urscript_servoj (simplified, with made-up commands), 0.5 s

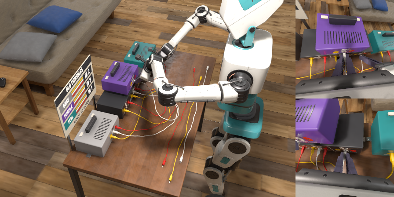R joints 91 31 -118 90 -120 38 -97, 606 -109 57, 50 23 -84, 0 -97 -26, 11. L joints 88 24 -95 90 -117 60 -101, 605 24 153, 50 -22 -84, 0 -97 26, 11. Torso joints 394. Base. Camera 116 1309 1343, 23 -68 -70, -95 -31 -1
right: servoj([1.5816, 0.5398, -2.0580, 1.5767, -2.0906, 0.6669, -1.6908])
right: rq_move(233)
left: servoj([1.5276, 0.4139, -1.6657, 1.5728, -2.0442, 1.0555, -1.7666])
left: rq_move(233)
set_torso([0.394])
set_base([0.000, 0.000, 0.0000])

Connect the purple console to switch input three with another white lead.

right: servoj([1.5785, 0.5290, -2.0530, 1.5447, -2.0802, 0.6565, -1.7098])
right: rq_move(255)
left: servoj([1.5265, 0.4039, -1.6633, 1.5417, -2.0474, 1.0442, -1.7810])
left: rq_move(255)
